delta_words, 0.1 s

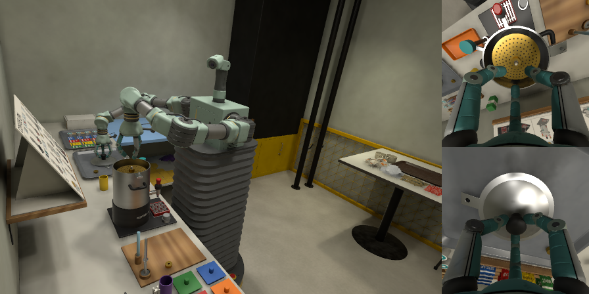R -678 762 1628, 0 100 0, 42 0 -91, 29, tips 0 -21 146, 21 12 146, -20 11 146. L -326 479 1068, 0 100 0, 65 0 -76, 37, tips 0 27 147, 22 -13 147, -23 -14 147. Base. Camera 1573, 4 35 94, 99 -12 0

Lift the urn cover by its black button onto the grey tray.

R left 1 down 1 tipaway 0 close 15t500508497i490494496m511494495 L right 1 down 8 near 1 close 1i500500500m500500500 B500500500
